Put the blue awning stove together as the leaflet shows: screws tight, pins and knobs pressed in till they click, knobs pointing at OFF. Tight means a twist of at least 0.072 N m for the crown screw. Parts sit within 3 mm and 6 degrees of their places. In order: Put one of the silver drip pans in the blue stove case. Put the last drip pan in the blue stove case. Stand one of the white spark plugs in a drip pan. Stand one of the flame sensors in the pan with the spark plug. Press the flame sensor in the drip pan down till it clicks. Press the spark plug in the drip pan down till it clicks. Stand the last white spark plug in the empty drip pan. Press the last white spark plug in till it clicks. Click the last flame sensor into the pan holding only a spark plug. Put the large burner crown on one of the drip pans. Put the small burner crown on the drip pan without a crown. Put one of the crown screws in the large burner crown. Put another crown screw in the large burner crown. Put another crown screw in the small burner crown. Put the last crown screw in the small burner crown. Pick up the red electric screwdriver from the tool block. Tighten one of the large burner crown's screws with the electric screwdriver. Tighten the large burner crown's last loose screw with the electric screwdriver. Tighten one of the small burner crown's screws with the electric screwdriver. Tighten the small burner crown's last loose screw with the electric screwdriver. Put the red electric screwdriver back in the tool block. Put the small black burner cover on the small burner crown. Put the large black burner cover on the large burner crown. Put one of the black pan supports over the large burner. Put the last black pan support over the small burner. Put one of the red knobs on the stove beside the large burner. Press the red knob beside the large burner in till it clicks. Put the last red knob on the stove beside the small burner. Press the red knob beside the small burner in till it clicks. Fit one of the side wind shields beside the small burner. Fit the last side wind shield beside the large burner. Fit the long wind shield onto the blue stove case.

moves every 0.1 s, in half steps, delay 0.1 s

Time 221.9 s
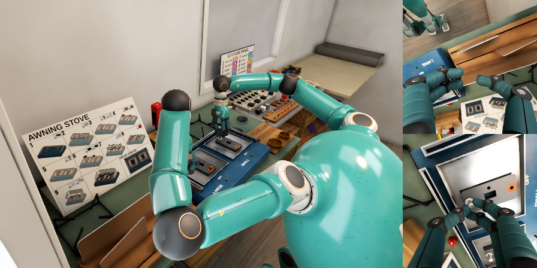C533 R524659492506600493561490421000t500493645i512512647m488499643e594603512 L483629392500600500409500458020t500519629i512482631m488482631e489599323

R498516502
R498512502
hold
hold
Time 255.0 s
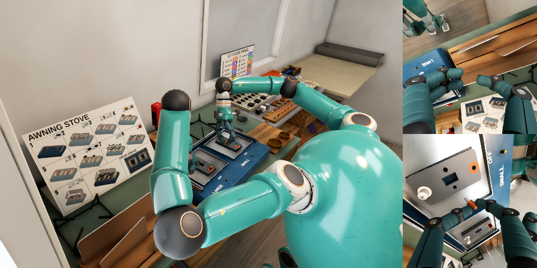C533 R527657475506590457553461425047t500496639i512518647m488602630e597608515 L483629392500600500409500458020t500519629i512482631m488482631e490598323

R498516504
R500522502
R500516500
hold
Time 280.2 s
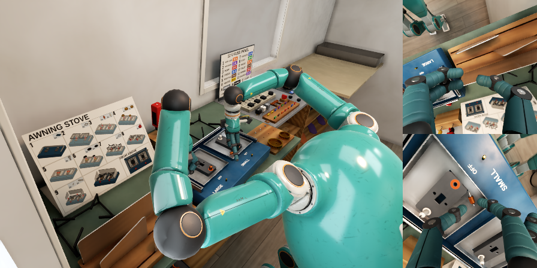C533 R534658470508600502526500403060t500486646i512521648m488604628e594593509 L483629392500600500409500458020t500519629i512482631m488482631e490599323

R498520498500520500500i500499499
R498516500500516500500
R500514500
R500514500
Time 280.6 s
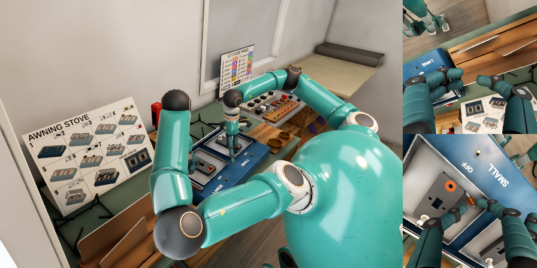C533 R534662469508600501512500401059t500486646i512520647m488604628e593595509 L483629392500600500409500458020t500519629i512482631m488482631e490599323

R500514500
R500512500
hold
R500502500
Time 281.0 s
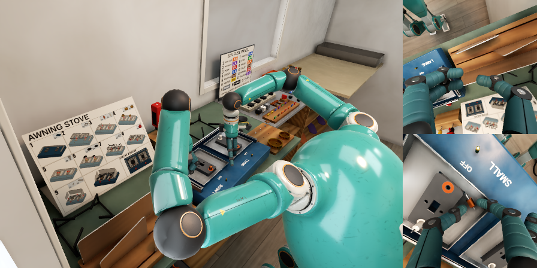C533 R534665469508600501511500401059t500486646i512520647m488604628e593596509 L483629392500600500409500458020t500519629i512482631m488482631e490599323

hold
hold
hold
Rt500500499
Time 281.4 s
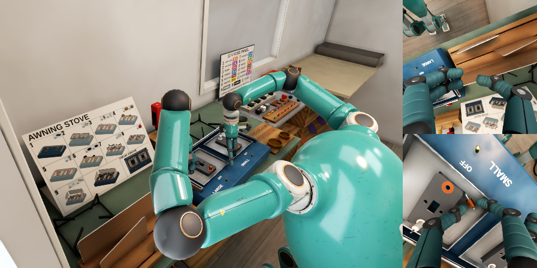C533 R534665469508600501511500401059t500486645i512520647m488604628e593596509 L483629392500600500409500458020t500519629i512482631m488482631e490599323

hold
hold
hold
R502500500t500499501i500499500
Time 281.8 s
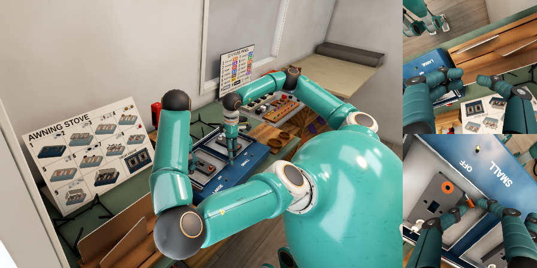C533 R534665469508600501511500401059t500486645i512520647m488604628e593596509 L483629392500600500409500458020t500519629i512482631m488482631e490599323

R504500500
R504500500
Rt500500501
hold
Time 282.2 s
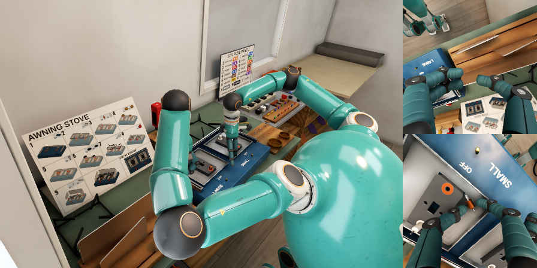C533 R535665469508600501511500401059t500486645i512519647m488604628e593596509 L483629392500600500409500458020t500519629i512482631m488482631e490599323

Rt500501501i500501500
Ri500498500
Rt500499500i500495498
hold
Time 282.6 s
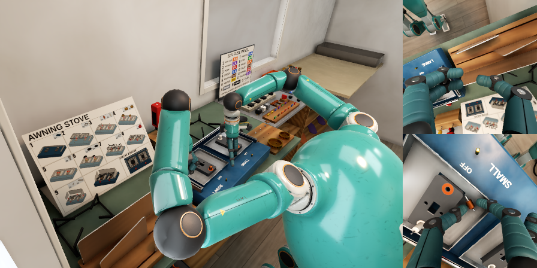C533 R535665469508600501511500401057t500487646i512519647m488604628e593596509 L483629392500600500409500458020t500519629i512482631m488482631e490599323

Rt500497499i500495498
Ri500495498
Ri500495498
Ri500495498
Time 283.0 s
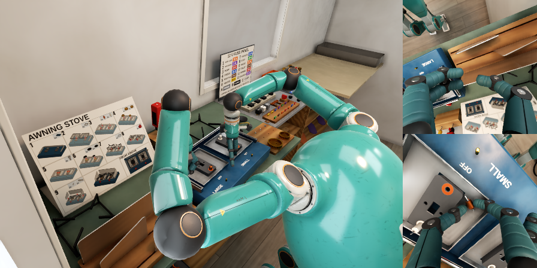C533 R535665469508600501511500401056t500485645i512513644m488604628e593596509 L483629392500600500409500458020t500519629i512482631m488482631e490599323

Rt500501500i500495498
Rt500502501i500495498
Ri500495498
Rt500502501i500495498
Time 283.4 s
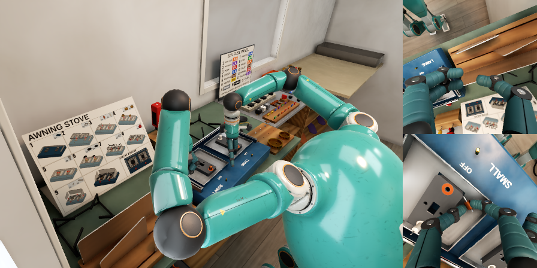C533 R535665469508600501511500401053t500485645i512507642m488604628e593596509 L483629392500600500409500458020t500519629i512482631m488482631e490599323

Rt500505499
Rt500506498i500495498
Rt500505498
Rt500503498i500502499
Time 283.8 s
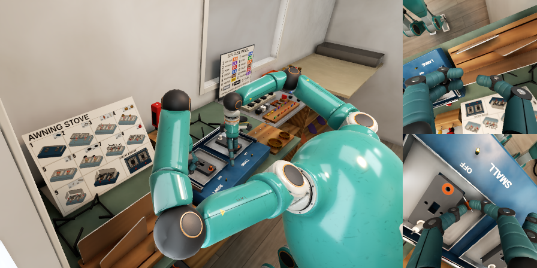C533 R535665469508600501511500401051t500487646i512506642m488604628e593596509 L483629392500600500409500458020t500519629i512482631m488482631e490599323

Rt500502499i500502500
Rt500501499
Ri500502499
Rt500499499
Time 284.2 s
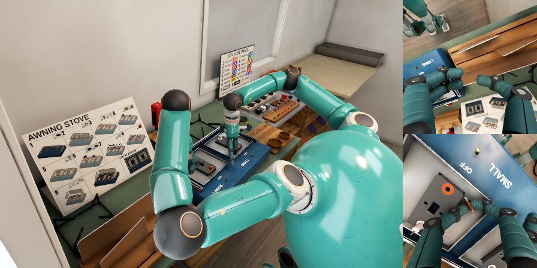C533 R535665469508600501511500401051t500488645i512509642m488604628e593596509 L483629392500600500409500458020t500519629i512482631m488482631e490599323

Ri500503499
Ri500504501
Rt500501499i500505502
Ri500502501
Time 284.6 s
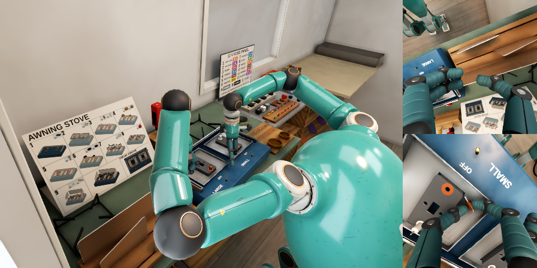C533 R535665469508600501511500401053t500487644i512511641m488604628e593596509 L483629392500600500409500458020t500519629i512482631m488482631e490599323

Ri500500501
Rt500501500
Ri500498501
Rt500500501i500499501
